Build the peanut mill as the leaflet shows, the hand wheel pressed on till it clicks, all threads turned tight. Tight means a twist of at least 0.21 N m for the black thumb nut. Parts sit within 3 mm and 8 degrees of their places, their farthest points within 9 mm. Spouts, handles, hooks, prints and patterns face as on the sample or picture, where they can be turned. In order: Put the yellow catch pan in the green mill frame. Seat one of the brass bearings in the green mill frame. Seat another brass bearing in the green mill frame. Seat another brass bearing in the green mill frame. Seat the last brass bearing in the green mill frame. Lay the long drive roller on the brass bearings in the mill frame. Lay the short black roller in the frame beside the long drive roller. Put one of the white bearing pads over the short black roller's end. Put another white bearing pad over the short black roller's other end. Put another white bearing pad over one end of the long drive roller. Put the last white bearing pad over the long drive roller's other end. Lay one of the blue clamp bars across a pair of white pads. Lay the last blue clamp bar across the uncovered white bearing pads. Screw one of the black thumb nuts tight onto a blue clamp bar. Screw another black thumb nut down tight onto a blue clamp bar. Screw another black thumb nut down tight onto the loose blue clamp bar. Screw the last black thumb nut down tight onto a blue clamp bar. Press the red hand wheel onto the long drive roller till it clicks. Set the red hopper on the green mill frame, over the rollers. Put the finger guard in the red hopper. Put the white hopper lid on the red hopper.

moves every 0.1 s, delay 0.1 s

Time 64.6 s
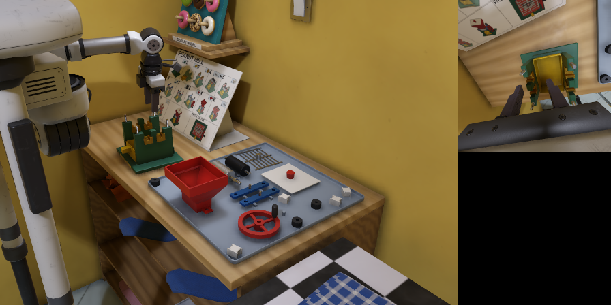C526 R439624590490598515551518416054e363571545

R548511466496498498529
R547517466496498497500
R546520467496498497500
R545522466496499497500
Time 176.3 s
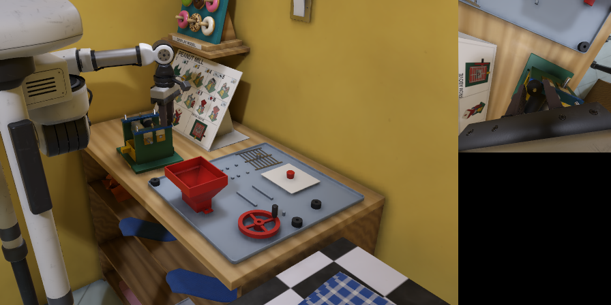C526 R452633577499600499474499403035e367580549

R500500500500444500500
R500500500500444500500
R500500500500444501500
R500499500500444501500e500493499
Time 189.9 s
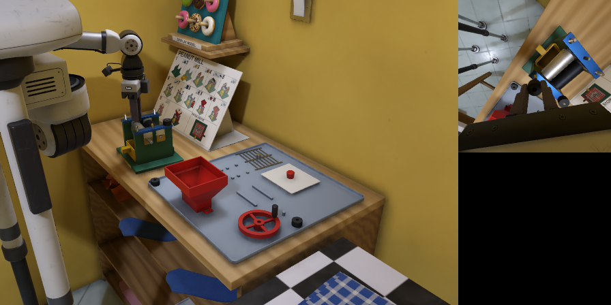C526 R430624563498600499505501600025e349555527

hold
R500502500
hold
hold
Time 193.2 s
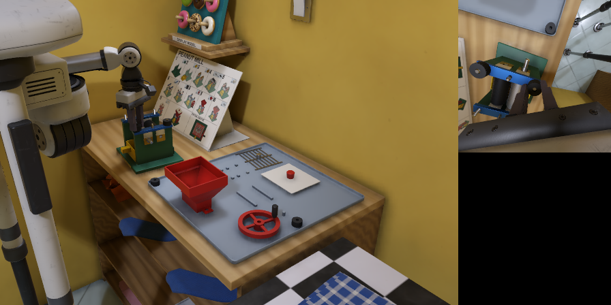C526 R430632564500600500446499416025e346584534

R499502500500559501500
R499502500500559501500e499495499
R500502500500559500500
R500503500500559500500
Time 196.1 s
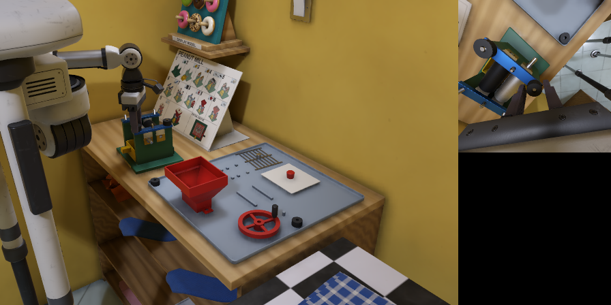C526 R429633564498600500504500400035e346575532

R500500500500441500500
R500500500501441500500e501489498
R500500500501442500500
R500500500500442500500
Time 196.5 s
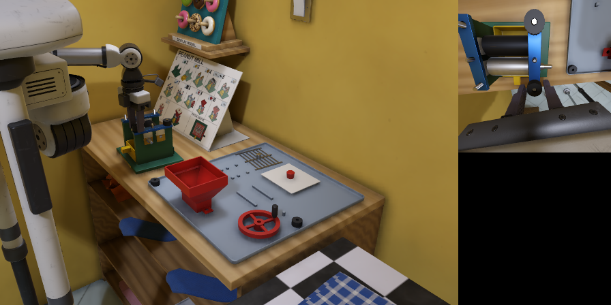C526 R429633564499600500576501435035e346570531

R500500500500441500500
R500500500500441500500
R500500500500441500500
R500499500500441500500e501494498
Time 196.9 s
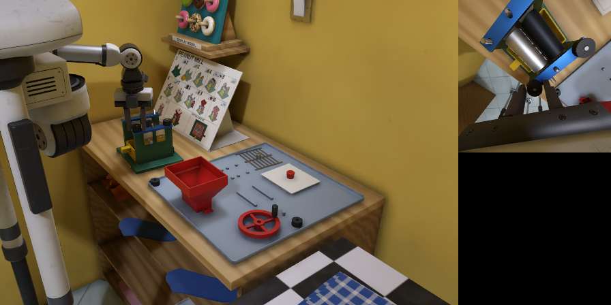C526 R429633564499600499599501512035e347564530

R500500500501441500500e499502500
R500500500501442500500
R500500500500442500484e501495499
R500500500500441500500
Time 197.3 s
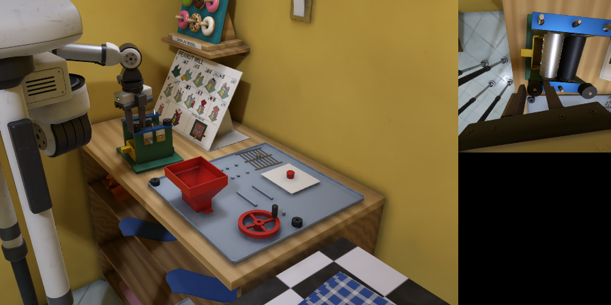C526 R429633564499600500559501581035e348562529

R500500500500445500500e503489497
R500499500500464500500
R500498500500489500500
R500498500500520500500
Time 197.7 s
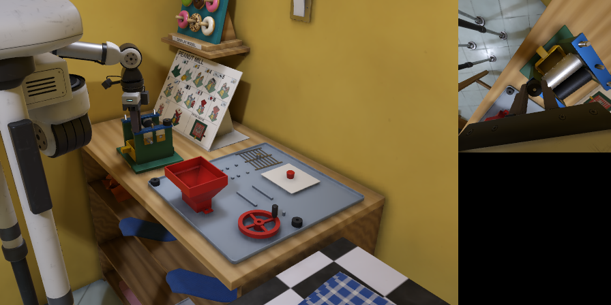C526 R430633564499600499500501600026e349558528

R500498500500544500500
R500498500500556500500e495518504
R500498500500558500500
R500498500500558500500
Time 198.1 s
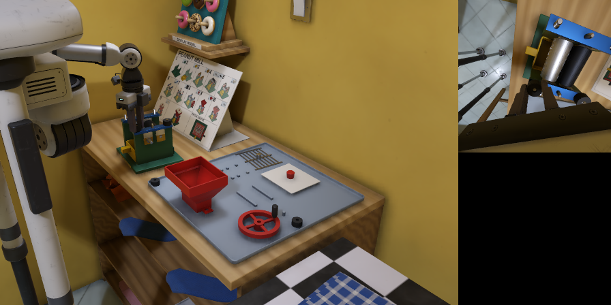C526 R430633564499600500556501583026e348562529

R500498500500559500500
R500498500500559500500e498517504
R500498500500558500500
R500498500500558500500
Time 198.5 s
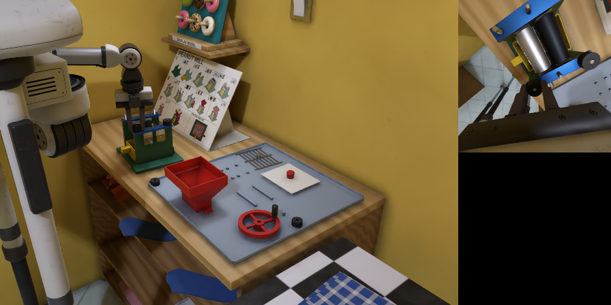C526 R429633564499600499599501515026e346569531

R500498500500558500500
R500498500500558501500
R500498500500559501500
R500498500500559500500e500514503
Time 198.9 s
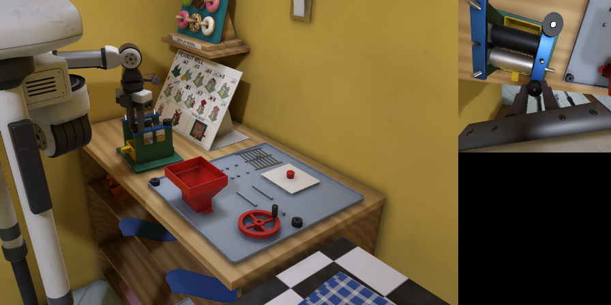C526 R429633564499600500578501438026e346575532

R500498500500558500500
R500498500500558500500
R500498500499558500500
R500498500499559500500
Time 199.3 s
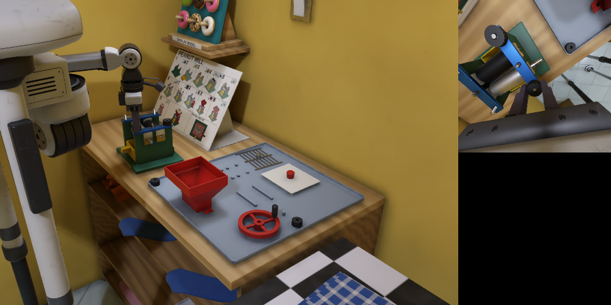C526 R429633564499600500508500400026e346580533

R500498500500559500500
R500498500500558500500
R500498500500558500500
R500498500500558500500e501513502
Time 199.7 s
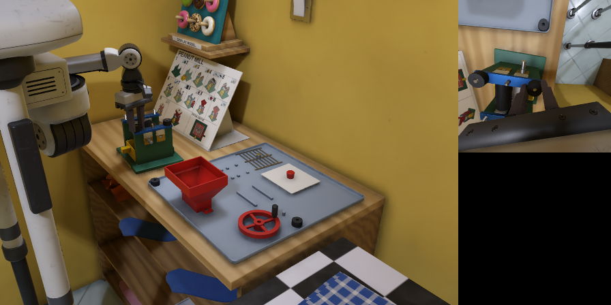C526 R429633564499600500432499426026e346584534

R500498500500559500500
R500498500500559500500e501496500
R500498500500558500500e499486498
R500498500500558500500
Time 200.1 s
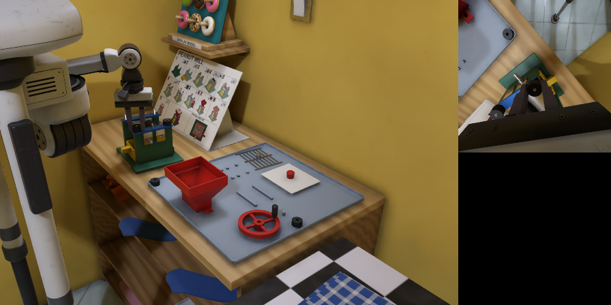C526 R429633564499600500400499500026e346587534

R500498500500558500510
R500498500500559500509
R500498500500555501500
R500498500500536501500
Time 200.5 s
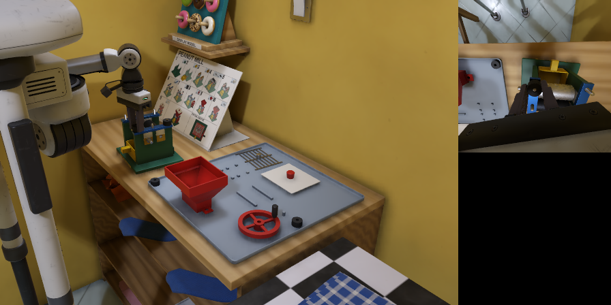C526 R429633564500600500431500573033e346587534

hold
hold
hold
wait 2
R500500500500477500500
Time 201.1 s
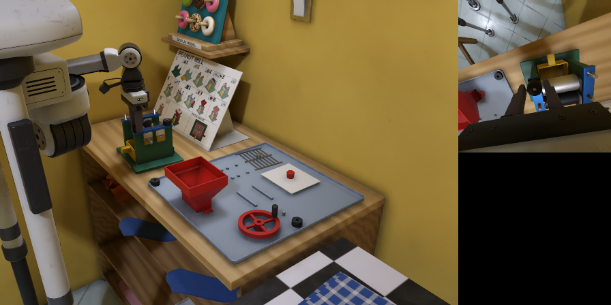C526 R429632564499600500448499586035e346587534

R500500500500455500500
R500500500500443500500
R500500500500442500500
R499500500500441500500
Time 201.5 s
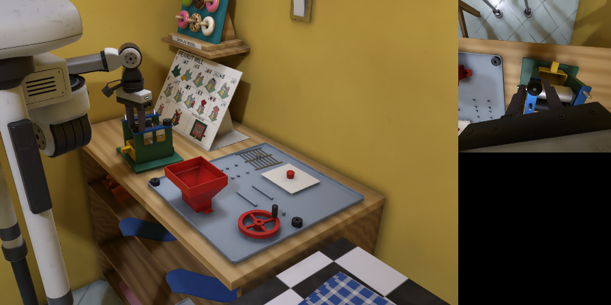C526 R430633564499600500414499551035e346585534

R500500500500442500500
R500500500500442500500
R500500500501442500500
R500500500501441500500
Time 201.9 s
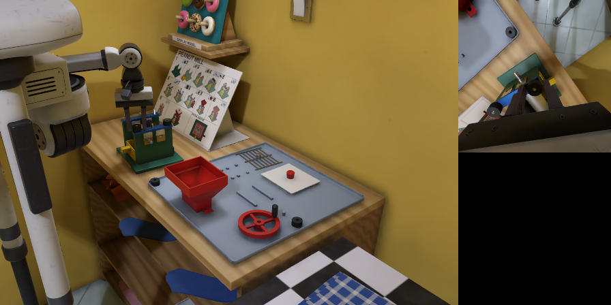C526 R429633564498600499404498471035e346581534

R500500500501442500500
R500500500500442499500
R500500500500442499500e499491497
R499500500500441500500
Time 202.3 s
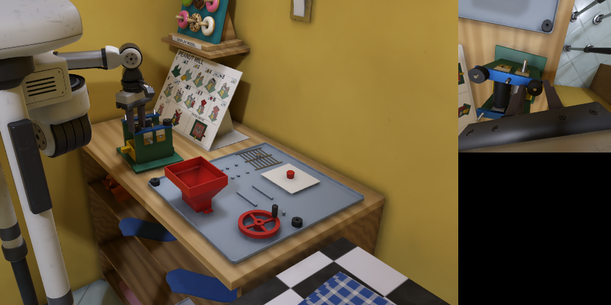C526 R430633564499600500456499410035e346576533

R500500500500442500500
R500499500500442500500
R500499500500442500500
R500500500501442500500
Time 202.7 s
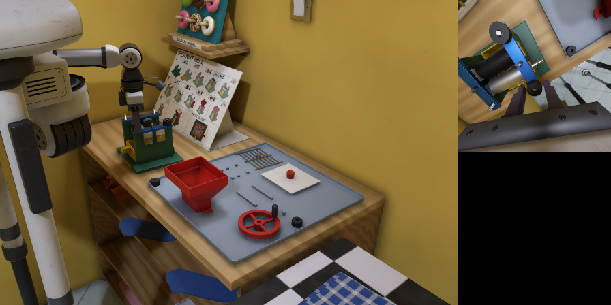C526 R429633564499600499536500407035e346571532

R500501500501442500500e502488497
R500500500500442500500
R500500500500441500500
R500499500500441500500
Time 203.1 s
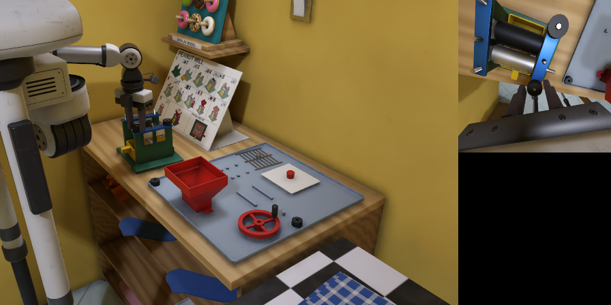C526 R429633564499600499593501462035e347566530

R500500500500442500500e501494499
R500500500500442500500e499503501
R500500500500442500500
R500500500501442500500e499503500
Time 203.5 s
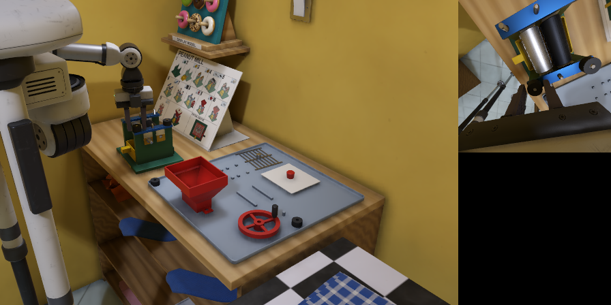C526 R429633564499600499591501542035e348562530

R500500500501442500483e499503500
R500500500500442500500
R500500500500445500500
R500500500500464500500
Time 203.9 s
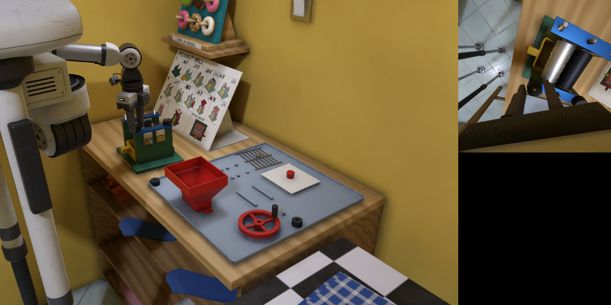C526 R429633564499600500531501595035e348561529

R500500500500489500500
R500500500500520500500e498509502
R500500500500544500500
R500500500500556500500
